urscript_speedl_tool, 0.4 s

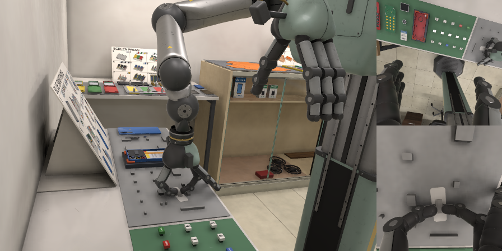R 13 417 725, 4 100 2, 90 -4 43, 6, tips 0 -13 129, 23 99 133, 0 11 130, -23 102 130. L 164 92 481, 0 100 0, -45 0 90, 126, tips 0 76 145, 23 -74 147, 0 -74 147, -23 -74 147. Base. Camera 1282, 3 30 95, 100 -9 0

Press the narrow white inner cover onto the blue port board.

speedl(in_tool([0.000, 0.000, -0.034, 0.00, 0.00, 0.00]), a=5) # right
rq_move(255) # right
set_thumb([0.000, 0.000, 0.000]) # right
set_index([0.000, -0.019, 0.013]) # right
set_middle([0.000, 0.000, 0.000]) # right
set_ring([0.000, -0.017, 0.014]) # right
speedl(in_tool([0.001, 0.000, 0.000, 0.00, 0.00, 0.00]), a=5) # left
rq_move(0) # left
set_thumb([0.000, 0.000, 0.000]) # left
set_index([0.000, 0.000, 0.000]) # left
set_middle([0.000, 0.000, 0.000]) # left
set_ring([0.000, 0.000, 0.000]) # left
set_base([0.000, 0.000, 0.000])
